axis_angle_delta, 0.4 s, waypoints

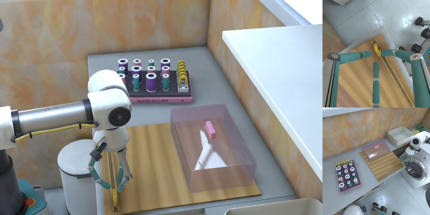R 117 -619 905, 0 0 -100, 8 100 0, 23, tips 0 -18 199, 16 9 199, -15 9 200. Base. Camera -328 -1226 1678, 58 57 -58, 71 -71 0

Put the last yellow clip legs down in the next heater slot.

position: 0.0 0.2 -2.4; gripper: 2.3; thumb: 0.0 0.0 0.0; index: 0.0 0.0 0.0; middle: 0.0 0.0 0.0
base: 0.0 0.0 0.0
